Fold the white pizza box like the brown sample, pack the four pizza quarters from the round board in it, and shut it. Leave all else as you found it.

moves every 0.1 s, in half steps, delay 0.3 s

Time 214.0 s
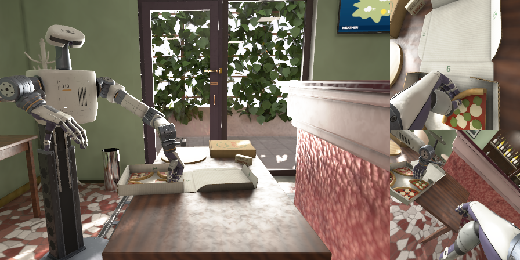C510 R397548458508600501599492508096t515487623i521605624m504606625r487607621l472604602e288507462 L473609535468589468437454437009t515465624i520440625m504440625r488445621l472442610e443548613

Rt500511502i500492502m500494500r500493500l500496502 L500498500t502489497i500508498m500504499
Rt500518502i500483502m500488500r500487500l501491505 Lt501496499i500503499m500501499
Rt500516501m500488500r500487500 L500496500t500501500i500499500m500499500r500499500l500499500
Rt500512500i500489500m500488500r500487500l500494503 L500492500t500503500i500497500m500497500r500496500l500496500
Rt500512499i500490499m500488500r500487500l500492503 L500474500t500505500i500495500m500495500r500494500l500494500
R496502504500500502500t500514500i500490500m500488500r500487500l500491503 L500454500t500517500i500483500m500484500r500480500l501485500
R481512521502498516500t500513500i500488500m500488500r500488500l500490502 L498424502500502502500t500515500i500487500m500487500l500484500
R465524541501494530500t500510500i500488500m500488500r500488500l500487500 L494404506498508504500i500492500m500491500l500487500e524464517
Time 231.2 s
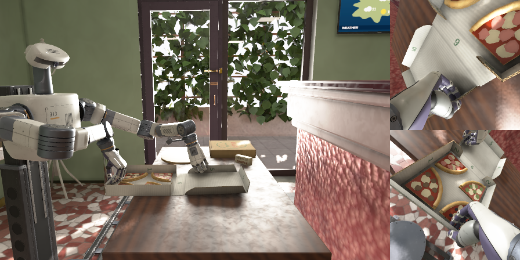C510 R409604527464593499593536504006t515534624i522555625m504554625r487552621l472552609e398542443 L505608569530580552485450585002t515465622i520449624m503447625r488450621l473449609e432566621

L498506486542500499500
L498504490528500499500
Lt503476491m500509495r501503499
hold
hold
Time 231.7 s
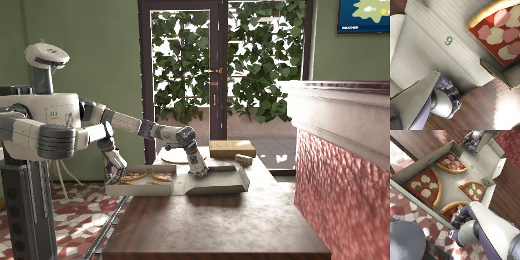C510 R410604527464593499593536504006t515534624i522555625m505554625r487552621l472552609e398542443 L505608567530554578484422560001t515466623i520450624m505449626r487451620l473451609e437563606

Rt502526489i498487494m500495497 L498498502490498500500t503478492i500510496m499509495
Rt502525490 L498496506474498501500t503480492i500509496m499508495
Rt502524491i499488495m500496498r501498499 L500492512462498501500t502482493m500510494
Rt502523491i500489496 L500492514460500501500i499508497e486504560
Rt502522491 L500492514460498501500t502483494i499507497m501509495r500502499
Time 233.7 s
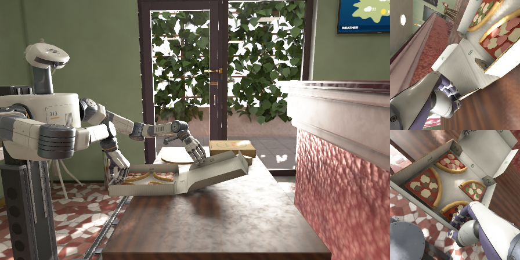C510 R413604527464593499593536504007t515533624i521555625m505555625r487553621l472552609e398542443 L504600573552585497488510599000t514466623i521452623m503450625r487451621l473451609e414573645

R578498498 L520464503481520475500m500505498
R590498499 L520466501489520470500t504482493i500501500m500504498
R594498499 L514472498499516466500t504481493
R590498499e515494528 L504478498507512464500
R574500498 L484486498511506462500m500503498l499501500
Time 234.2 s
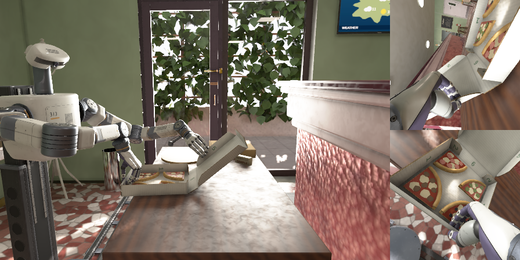C510 R428604526463593498593537504007t515533624i521554625m505555624r488552621l472552609e399541445 L509589574568567470511532594000t513467624i520453623m504452624r487450621l473451609e410577646

R556500500 L464496497511504462500l498501500
R530500501 L448508497509502462500t505478492i500503499m500506498
Rt503523492i499492497m500498500r500499500 L446514496507502464500e441526528
L462514497505502478500l497501500
L482510497502502492500i500503499
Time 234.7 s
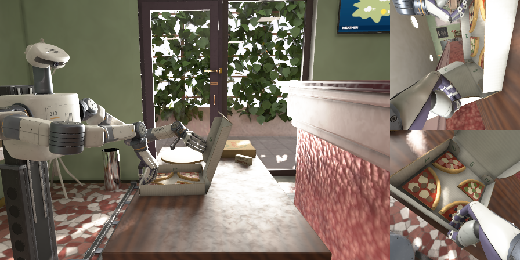C510 R444604526463593498593537504007t515533624i521554625m505554624r488552621l472552609e402540451 L509584574583546468525521595000t514467624i520453623m504452624r487450621l474450609e405581647

R506500502500500500500
hold
Lt506478492
hold
L492510494498502496500l497501500
L484518494499502480500
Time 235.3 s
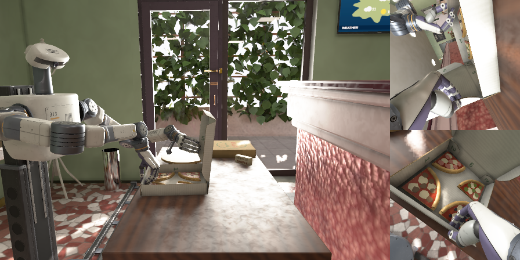C510 R445604526463593498593537504007t515533624i521554625m505555625r487553621l472552609e402541451 L502585574590531469529512595000t514467624i521453624m504453625r487451621l473451609e397585650

L476524493501502468500
Rt505523491r501498499 L474528495501502464500
L476530495501502462500
L478534495501502462500
L484530496501500470500
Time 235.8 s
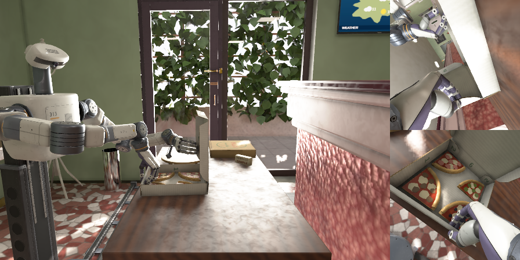C510 R445604526464593498593536504007t515533624i521554625m505555625r487553621l472552609e402541451 L499586574594516469531507595000t514466624i521453624m504453625r487451621l472451610e393590648

hold
Ll499502499
L500512494500502502500
hold
hold
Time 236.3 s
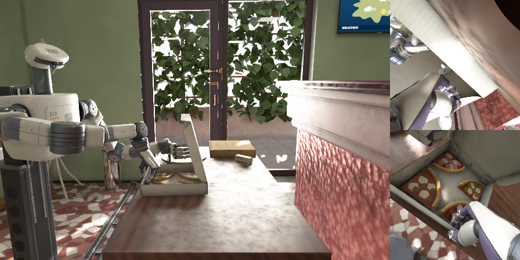C510 R445604526464593498593536504007t516533624i521555625m505555625r488553621l472552609e402541452 L496589574595493469531498595000t514466624i521453624m504452625r487451621l472451610e382603638

hold
R502502500
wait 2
Lt507478492i499503499r501502499l500501500
Rt503519493i499492497r500498499
Rt501508498i500497499m500499500r500499500
Rt500499500i500501500m500501500r500501500l500501500
Rt500497500i500503500m500503500r500503500l500503500
Rt500496500i500505500m500505500r500504500l500505500
Rt500488500i500513500m500515500r500514500l500519500
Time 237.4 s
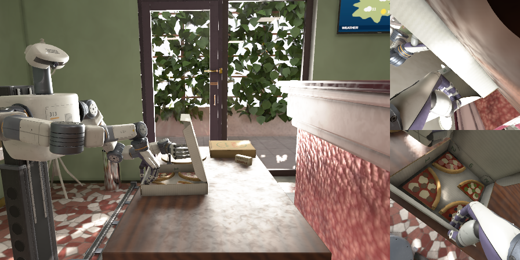C510 R445604526464593498593536504007t516533624i521555625m505555625r488553621l472552609e402541451 L495589574595493469531498595000t514466624i520452624m504452625r488450621l472451609e382603638

Rt500476499i500524500m500520500r500525501l501524501
Rt500478499i500521500m500523500r500529500l501527500
Rt500486500i500519500r500520500l500517500
Rt500495500m499511500l501508499
Rl501504499
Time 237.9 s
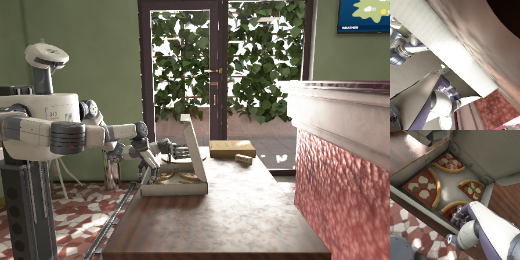C510 R445604526464593498593536504036t515519625i521569626m505570625r488568622l472570610e402541452 L495589574595493469531498595000t514465624i520452624m504452625r488450621l472451609e382603638

Rl500504499
Rm500501500
hold
R502498500 Lt508478491r500501500l500502499
R502472500
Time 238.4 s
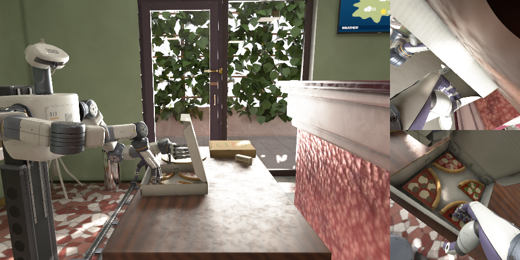C510 R445604526464593498593536504068t515505624i521588626m504588625r488588622l473589609e402541452 L495589574595493469531498595000t514465624i520452624m504452625r488450621l472451609e382603638

R502440498
R503412478504488488500
R501406452511472472500
R506402432517462462500e435466396 L500510494m501507496r500503499
R514406428517460462500
R528406431517458462500
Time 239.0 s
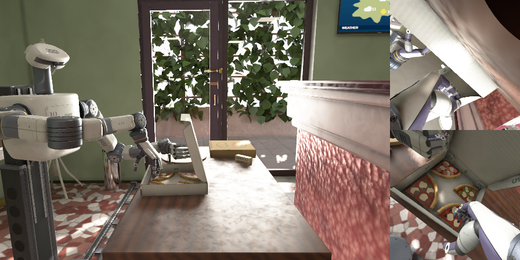C510 R446591524469595498594531509068t515505624i521588626m504588625r488588622l472591609e401536449 L496589574595493469531498595000t514465623i520452624m504452626r488450622l472452609e382603638

R538410435517458462500
R544410435519460461500
R544412435519460461500
R546412433517460460500e451514459
R548412433517458460500e463516471
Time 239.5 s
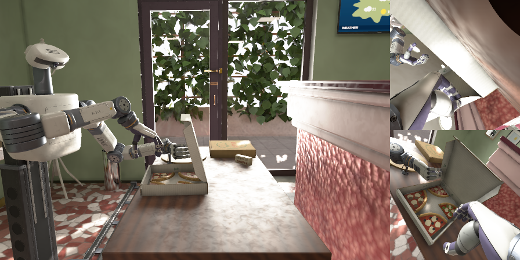C510 R453568508501600508589496545068t515505624i521588626m504588625r488588622l472591609e385531427 L496589574595493469531498595000t514465623i520452624m503452625r487450622l472452609e382603638

R552414443517458460500
R559416456517458458500
R573422478517458458500
R582430496517460460500
R588448516517458460500
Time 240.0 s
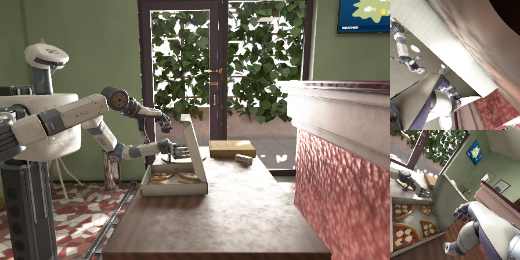C510 R465545493527592528562461568068t515505624i521588626m504588625r488588622l472591609e374535418 L496589574595493469531498595000t514465623i520452624m503452625r487450622l472452609e382603638

R589472531517460460500
R583504542515462462500
R579528548515466464500
R563536544511472470500
R535526525507484482500 Lt509478491i500503499
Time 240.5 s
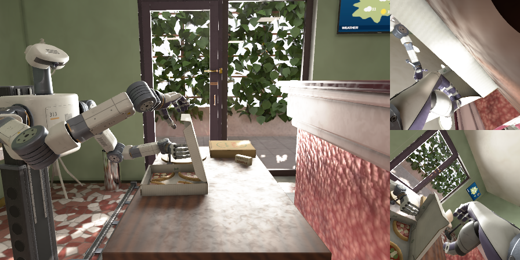C510 R485531496541574554519436574068t515505624i521588626m504588625r488588622l472591609e390543433 L496589574595493469531498595000t514465623i520452624m503452625r487450622l472452609e382603638

hold
R502502496
hold
R504502500
hold
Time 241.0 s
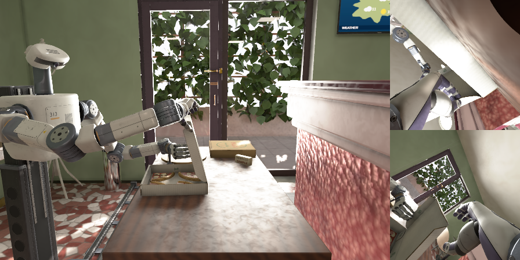C510 R495536504543562566495429571068t515505624i521588626m504588625r488588622l472591609e402545452 L496589574595493469531498595000t514465623i520452624m503452625r487450622l472452609e382603638

R502508510500502502500
R499520520
R499524524500502502500
R499522520500502502500e494514494
R498516516
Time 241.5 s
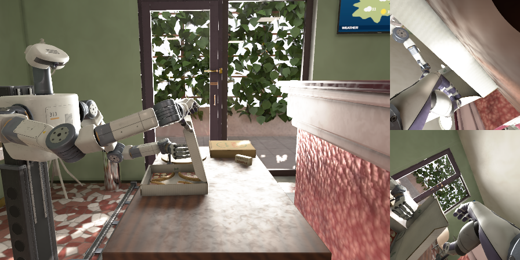C510 R495536505543563565496429571068t515505624i521588626m504588625r488588622l472591609e402545452 L496589574595493469531498595000t515465623i520452624m503452625r487450622l472452609e382603638

R496516516
hold
R502504504
hold
R502502500
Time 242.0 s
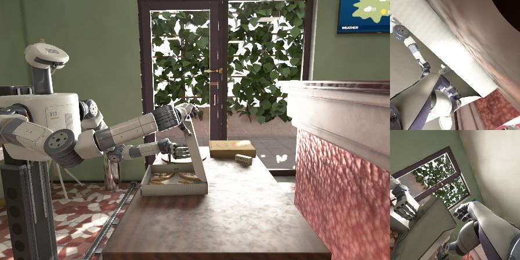C510 R494541510543563564497429571068t515505624i521588626m504588625r488588622l472591609e401549451 L496589574595493469531498595000t515465623i520452624m503452625r487450622l472452609e382603638

hold
L502502500500500500500
hold
hold
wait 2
L500500500500500500500
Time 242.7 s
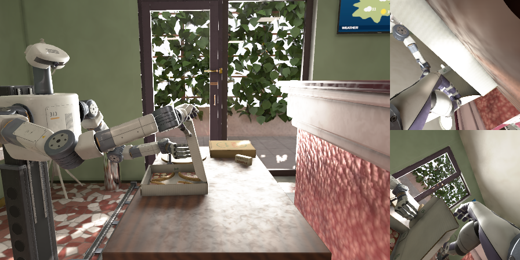C510 R494541510543563564497429571068t515505624i521588626m504588625r488588622l472591609e401550451 L496589575595492469530497595000t515465623i520452625m503452626r487450622l472452609e382603638

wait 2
Lt506479492r501504499
Lt506482494r501503499l499501500
R500500500 Lt503491497i500501499m501503498r500501499l499500500
Lt500501500i500499500m500499500r500499500l500499500
Ri500499499 Lt500502500i500497500m500497500r500497500l500498500
Lt501504500i500495500m499495500r500496500l500495500
Lt501511499i500488500m500485500r500482501l498484501
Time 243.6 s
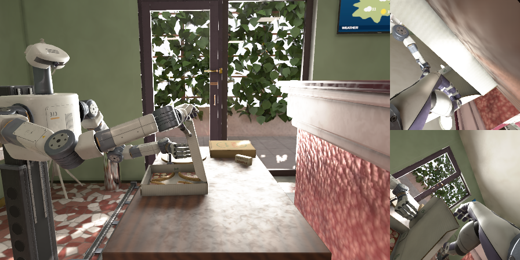C510 R494541510543563564497429571068t515505624i521589626m504588625r488588622l472591609e401550451 L496589575595492470530497595000t515466624i521451624m504451625r487450622l472452609e382603638

Lt501525499i500473501m500476500r500473500l498472501
Lt501536498i500468501m501467500r500469500l500468501
Ri500499501 Lt500521500l501475499
Lt499503501i500487500r500489499l502489499
Ll501496499
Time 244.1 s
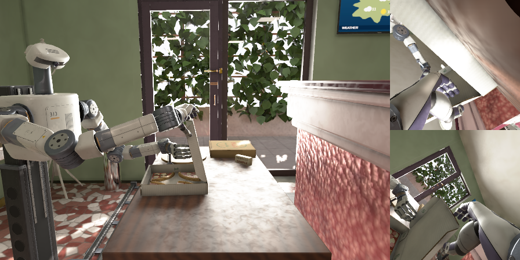C510 R494541510543563564497429571068t515505624i521588625m504588625r488588622l472591609e401550451 L496589575595492469530497595039t516485624i521431625m503431626r487428622l470429610e382603638

Ll501498499
Ri500499500
L488506504498502504500t500499500
L468514507l499497499
L454514513
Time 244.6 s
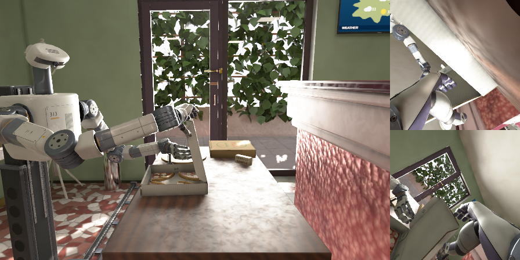C510 R494541510543563564497429571068t515505624i521588626m504588625r488588622l472591609e401550451 L496589575595492470530497595068t515496625i521412626m504412625r487412621l473412610e382603638

L451508519500502502500
L457480541494502514500e465476549
L460450563485504532500e476444583
L472416563481506543500
L487398546479508549500
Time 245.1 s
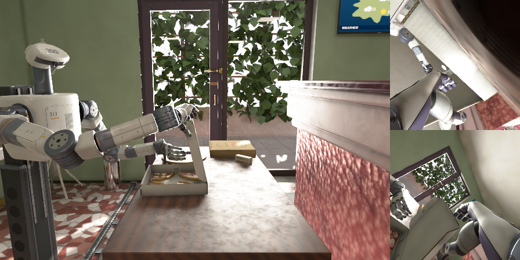C510 R494541510543563565497429571068t515505624i521588625m504588625r488588622l472591609e401550451 L487591578595495468532499595068t515495625i521412626m504412625r487412621l473412610e375604640

L503386524479506549500e548390581
L514378514479506551500e558380570
Ri501499500 L518374511479506549500e562376556
L520376511479506549500e559382538
L520382509479506547500e553390526
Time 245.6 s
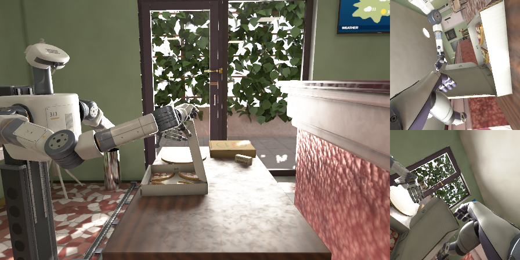C510 R494541510543563565497429571068t515505624i521588625m504588625r488588622l472591609e401550451 L483569589589524462531527591068t515495625i521412626m504412625r487412621l473412610e376585661

L518388509481506545500e550406511
L518404503481504543500e550442495
L522428489481504541500e559478478
L527456467481504541500
L536488435481506545500
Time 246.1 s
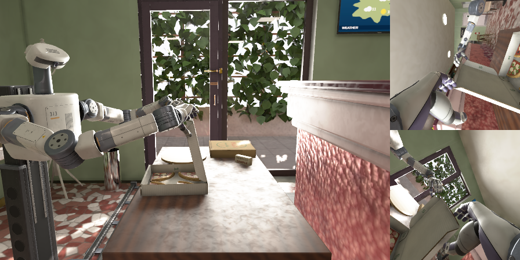C510 R494541510543563564497429571068t515505624i521588625m504588625r488588622l472591609e401550451 L487541591571550451519553583068t515495625i521412626m504412625r487412621l473412610e390556670

L536510421483506542500
Ri500499500 L524514443489504526500
L509504478
hold
Ri500497500 L498498502
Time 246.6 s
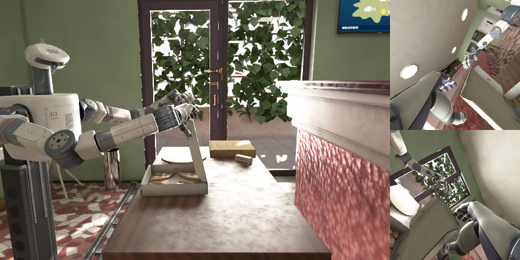C510 R494541510543563564498429571068t515505624i521588625m504588625r488588622l472591609e401550451 L493536578548564440500569573068t515495625i521412626m504412625r487412621l473412610e407556661

L500500500498500500500
R504500500 L502508492498498502500
R508498500498502502500 L502516484496498502500
R512496502 L503522478496496502500
R512496502498504504500 L503522476496496502500
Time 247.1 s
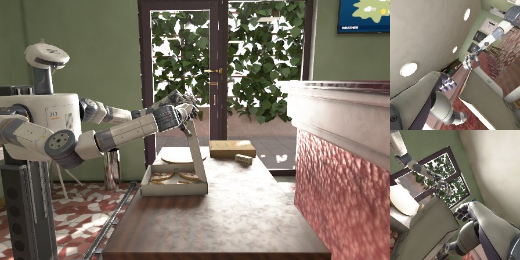C510 R494541510543563564497429571068t515505624i521588625m504588625r488588622l472591609e401550451 L494536577547564439499570572068t515495625i521412626m504412625r487412621l473412610e409556659

R508498506504508508500 L501516478492492508500
R498500510512514514500 L495508482486488514500
R492502516514516516500i499499501 L493502482486484516500
R491500520510514514500i500501500 L493502478490486514500t502499500
R493500524506508508500 L495500474494492508500t503498500
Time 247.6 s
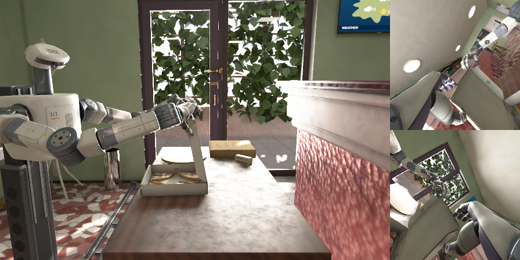C510 R497540511543564563504429570068t515505624i521587625m504588625r488588622l472591609e402548452 L494540572547562438493573568068t513496625i521412626m504412625r487412621l473412610e409559658

R495502526504504504500t501503501 L497502474496496504500
R485508520504498498500t502505501i500501500 L487510480498502498500t505495500
R468518509502492490500t503506501 L466520487498508492500t505493501e482510509
R452528501502488486500t504507501 L452528493498512488500t506493501
R448530499502486486500t505506501 L448530495498514486500t507493501
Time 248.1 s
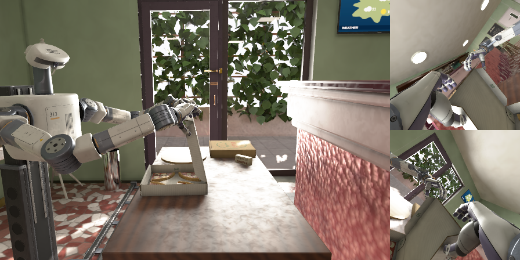C510 R495541515543564563516426565071t513502624i521587625m504588625r488588622l472591609e399553449 L493540568548562438481576562072t512499624i521412626m504412625r487412621l473412610e407557660

R450532501504484486500t505506501e473542481 L450532493498516486500
R452532501504484486500 L452534493498516488500t508493501
R452536501502484488500t505505500 L452534493500514488500
R450536501502486490500 L450536495500512488500
R452534503502490492500 L450536495500510490500t506494500
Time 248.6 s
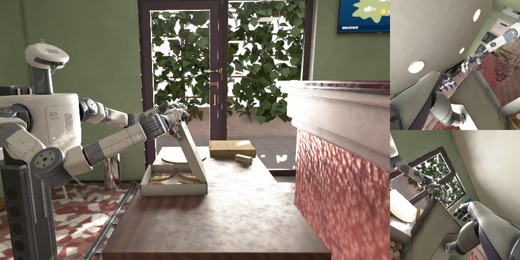C510 R484545515544559568503424565069t514505624i521588625m504588625r488588622l472591609e393562444 L482545567548558434494577563069t513496624i521412626m504412625r487412621l473412610e401561663

R452532503500492492500 L452534495500508494500e464520509
R452534503 L452534493500506496500t505493500e466514509
R452536503498494496500 L452534495500506496500
R454538503498494496500t503506501 L454538495502506496500
R458540505494494496500 L458542495506504498500t503492501
